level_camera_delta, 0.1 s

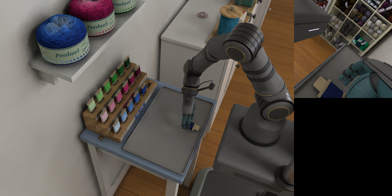R 171 890 684, 13 99 -10, -41 -4 -91, 42, tips 13 12 105, 18 66 106, 4 66 105. Base. Camera 922, 0 74 68, 100 0 0

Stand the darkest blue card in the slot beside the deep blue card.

R500517501500500500491t500505500i500495500m500496500 B500500500
